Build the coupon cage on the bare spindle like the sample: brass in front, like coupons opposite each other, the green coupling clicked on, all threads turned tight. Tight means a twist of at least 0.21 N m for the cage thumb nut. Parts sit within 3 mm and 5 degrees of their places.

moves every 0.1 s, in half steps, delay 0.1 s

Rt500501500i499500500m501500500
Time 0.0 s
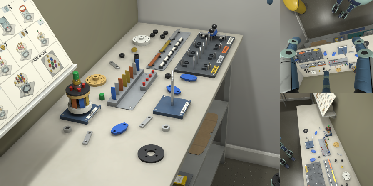C532 R608634621500600500409500458142t500418647i571541647m429541647e628589538

R487506494t500512500i490494500m510494500
R468514485
R447532474t500510499i491495499m509495499
R433554467t500507499i491495499m509495499
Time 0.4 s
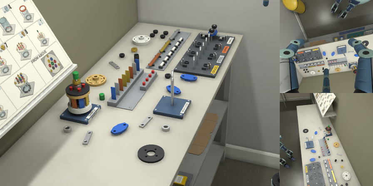C532 R603637619500600500409500458125t500429647i561535647m439535647e627589537

R428572464t500506500i490495500m510495500
R425580463t500505500i490494500m510494500
R423582464t500506500i489494500m511494500
R425582463501498502500t500507500i490494500m510494500
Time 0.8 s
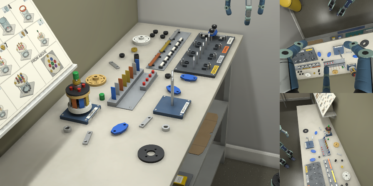C532 R587653611501600500409501458103t500437647i550529647m450529647e626588534

R425586463t500508500i490494500m510494500
R428584464t500509500i490494500m510494500
R428584464498498501500t500509500i490494500m510494500
R425586463t500509500i490494500m510494500
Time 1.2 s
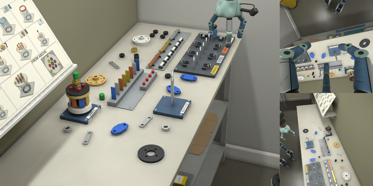C532 R571671603501600501410501457077t500447646i538522647m462522647e623589536

R425588463t500511500i490494500m510494500
R428586464t500512500i496497500m504497500
R428586464t500512500i496497500m504497500
R428584466t500512500i497498500m503498500
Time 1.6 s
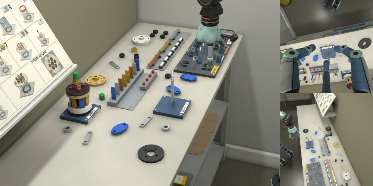C532 R555690595501600500410501456053t500461647i528516647m472516647e614592541

R428586464t500504499i491495498m509495498
R426588465499498503500t500516494i476487489m524487489
R426584467t500506498i493496497m507496497
R428584466t500515495i487492493m513492493
